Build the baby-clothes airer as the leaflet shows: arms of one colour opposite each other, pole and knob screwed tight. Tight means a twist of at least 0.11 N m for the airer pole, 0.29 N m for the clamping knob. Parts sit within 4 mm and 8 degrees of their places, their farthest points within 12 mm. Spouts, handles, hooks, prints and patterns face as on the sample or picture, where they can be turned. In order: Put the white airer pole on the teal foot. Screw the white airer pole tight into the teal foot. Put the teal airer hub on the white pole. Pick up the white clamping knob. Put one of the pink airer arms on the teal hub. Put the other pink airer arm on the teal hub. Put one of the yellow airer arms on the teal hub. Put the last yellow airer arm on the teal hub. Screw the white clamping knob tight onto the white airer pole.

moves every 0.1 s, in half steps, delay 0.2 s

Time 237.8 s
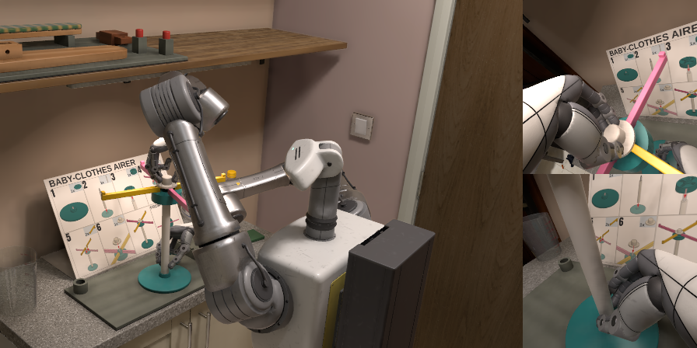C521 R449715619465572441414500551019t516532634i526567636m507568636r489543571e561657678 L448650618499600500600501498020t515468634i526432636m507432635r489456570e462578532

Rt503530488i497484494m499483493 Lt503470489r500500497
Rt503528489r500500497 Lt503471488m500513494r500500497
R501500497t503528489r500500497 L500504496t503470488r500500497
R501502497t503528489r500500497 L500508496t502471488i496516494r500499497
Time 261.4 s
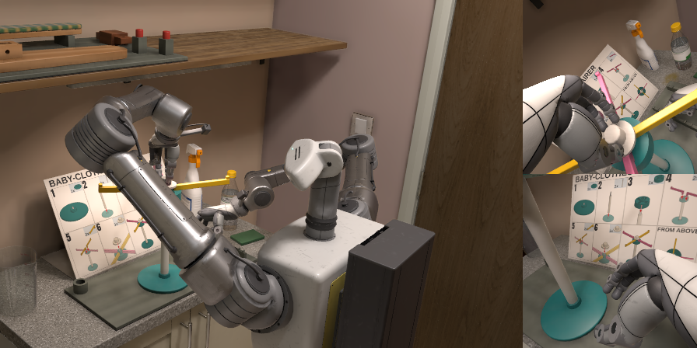C521 R470707635466575443414500551046t514520634i526581635m507582635r489544571e587643675 L448650617500600500543500410031t515473633i527425635m505427635r489454563e433590510

L503498496501424502500
L501498497501424502500r500500503
L498498496501424502500
L498500496499430503500e565488560
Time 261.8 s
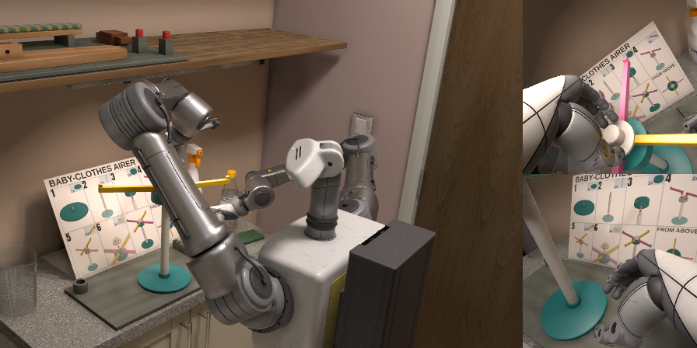C521 R470707635466575443414500551046t514520634i526581635m507582635r489544571e587643675 L448650617501600500581500441036t514476634i526424635m506423635r489456570e446581517

L501500497498446501500
L503498496498464501500
L500498496500482500500
hold
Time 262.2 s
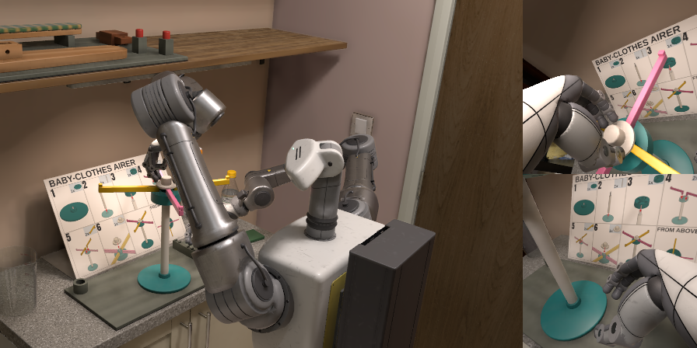C521 R470707635466575443414500551046t514520634i526581635m507582635r489544571e587643675 L448650618500600500598500481036t514476634i526424635m506423635r489456571e459577527

hold
hold
hold
hold
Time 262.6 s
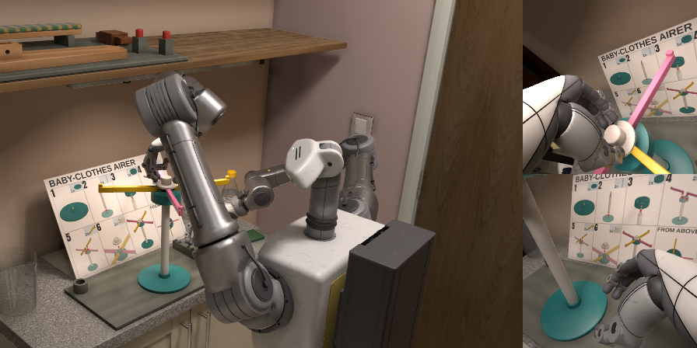C521 R470707635466575443414500551046t514520634i526581635m507582635r489544571e587643675 L448650617500600500599500486036t514476634i526424635m506423635r489456571e460578529

R502498495
hold
hold
hold
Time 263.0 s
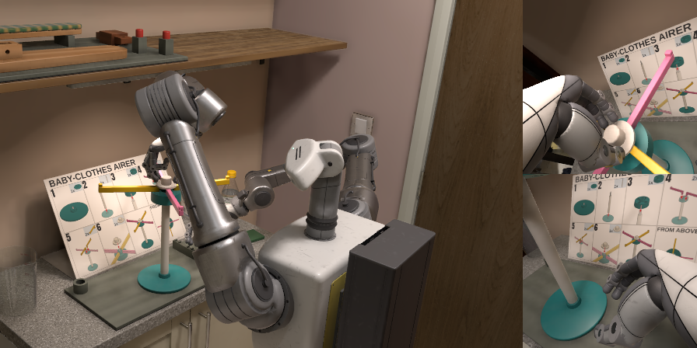C521 R470707635466575443414500551046t514520634i526581635m507582635r489544571e587643675 L448650617500600500599500486036t514476634i526424635m506423635r489456571e460578529

Lt501496500i500503500m501503500
Lt501495500i500505500m501505500
Lt501495500i500505500
Lt501496500i500505500m500505500
Lt501496500i500505500m500505500
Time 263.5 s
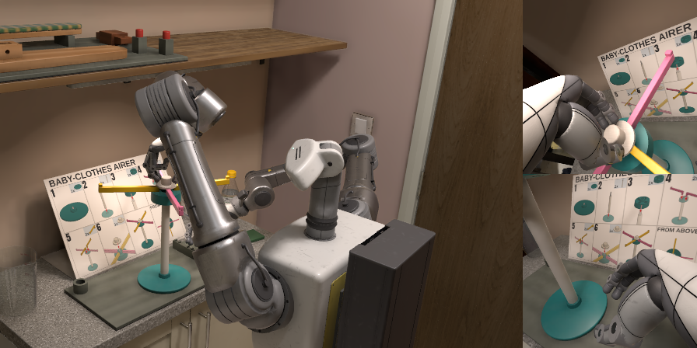C521 R470707634466575443414500551046t514520634i526581635m507582635r489544571e587643675 L448650617500600500599500486029t515472634i526427635m507427635r489456571e460578529

Lt500499500i500505500m500505500
Lt500501500i500506500m500505500
Lt501493498i499503499m499503499
Lt503475492i498510496m499510495r500500498
R500498496 Lt505460483i497517493m499516491r500500497
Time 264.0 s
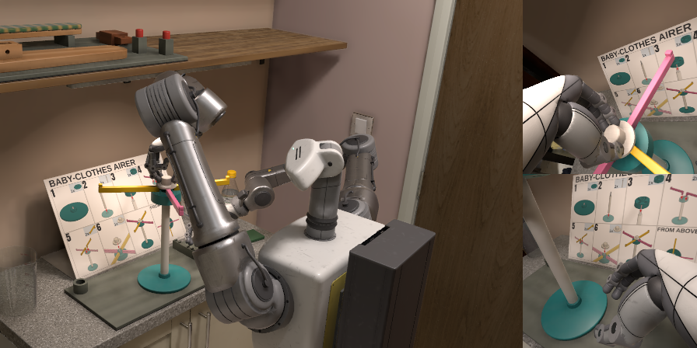C521 R470707634466575443414500551046t514520634i526581635m507582635r489544571e587643675 L448650617500600500599500486022t515471635i526433636m507432636r489456571e460578529

L503502496t506457480i497520492m499520490r500500497
L500506496t505458480i496521492r500500497
L500512496500502500500t505458480r500500497
L498516496500506500500t505459480i496521491r500500497
L498518496500512500500t505459480r500499497
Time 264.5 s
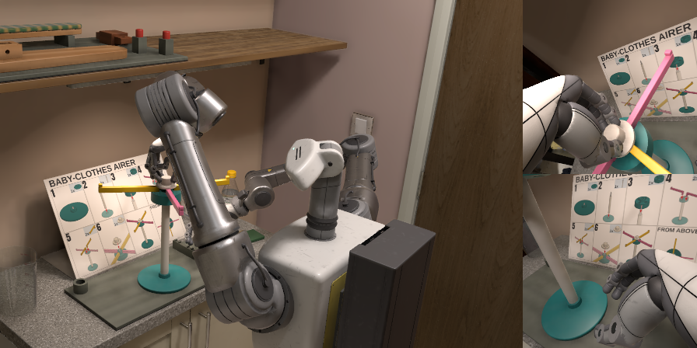C521 R470707634466575443414500551046t514520634i526581635m507582635r489544571e587643675 L448650617500600500599500486018t516467634i526434635m507432635r489456568e460578529

L498518496499520498500t505459480r500499497
L498518496497532499500t505459480r500499497
L498518496497542499500t505459480r500499497
L498518496499550498500t505459480e458512469
